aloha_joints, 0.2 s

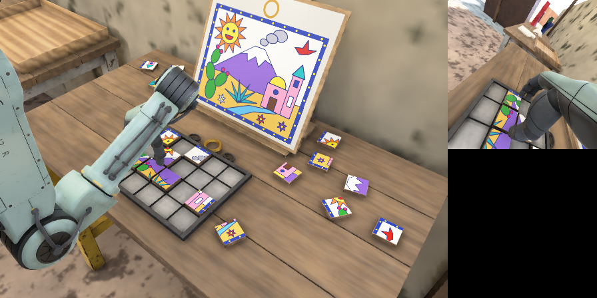R joints 1 -10 126 40 -107 -70, 363 121 60, 0 1 -100, 10 99 1, 76, tips 19 9 149, 31 103 150, 8 103 150, -13 48 79. Torso joints 708. Base. Camera -19 -452 674, 56 47 -68, 64 -76 0
[0.020, -0.176, 2.194, 0.690, -1.874, -1.225, 0.66, 0.019, 0.009, 0.149, 0.031, 0.103, 0.150, 0.008, 0.103, 0.150, -0.013, 0.048, 0.079, 0.708, 0.000, 0.000, 0.000]

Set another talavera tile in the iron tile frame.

[0.179, -0.155, 2.181, 0.690, -1.904, -1.250, 0.66, 0.019, 0.008, 0.149, 0.031, 0.103, 0.150, 0.008, 0.104, 0.150, -0.013, 0.048, 0.079, 0.708, 0.000, 0.000, 0.000]
